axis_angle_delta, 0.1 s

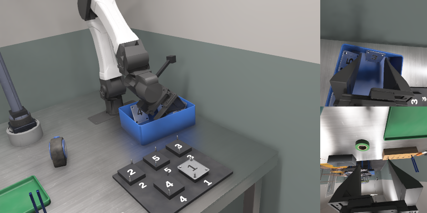R 306 -302 122, 64 4 -77, -13 99 -6, 75. L 268 418 63, 5 60 -80, 99 -11 -2, 62. Camera 910 -135 476, -71 54 -45, 63 77 -8

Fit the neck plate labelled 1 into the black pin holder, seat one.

right rotation: -0.08 -0.10 0.99 0.1
left position: -0.2 -0.8 1.8; rotation: 0.28 0.90 0.32 0.6; gripper: 6.8
